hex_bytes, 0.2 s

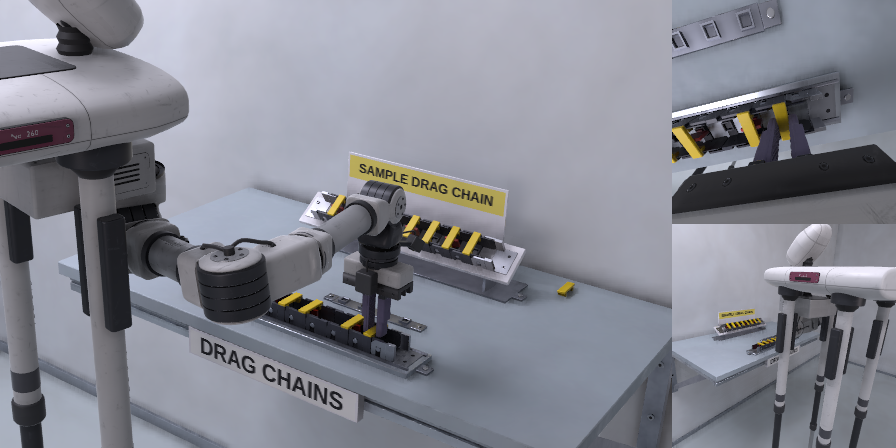R 94 773 1488, 0 100 -1, 81 -1 -59, 15. Base. Camera 1674, 1 37 93, 100 -4 0

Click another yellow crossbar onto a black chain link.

7FE8017B3800800800BF4800800800
